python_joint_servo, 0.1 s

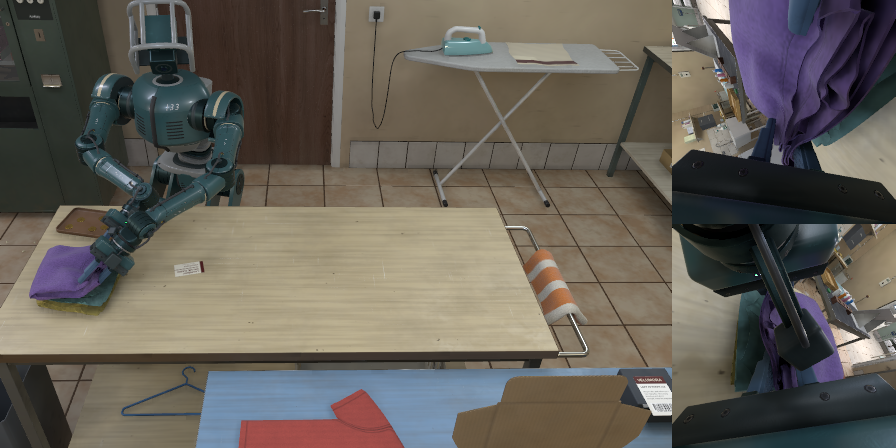R joints 84 -17 -95 50 25 -83 34, 644 97 944, 84 -25 -48, 24 -61 75, 24. L joints 84 23 -86 46 105 -36 -137, 759 129 942, 64 -49 -58, -21 62 -75, 24. Torso joints 334. Base. Camera 1739 1082 2050, -78 -21 -59, -29 96 3
right.servo_j([1.461, -0.300, -1.652, 0.879, 0.441, -1.442, 0.593])
right.gripper.move(0.024)
left.servo_j([1.469, 0.401, -1.509, 0.807, 1.839, -0.620, -2.383])
left.gripper.move(0.024)
torso.move(0.334)
base.move(0.000, 0.000, 0.000)

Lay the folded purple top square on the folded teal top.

right.servo_j([1.461, -0.301, -1.652, 0.889, 0.440, -1.451, 0.597])
left.servo_j([1.468, 0.415, -1.509, 0.824, 1.836, -0.618, -2.379])
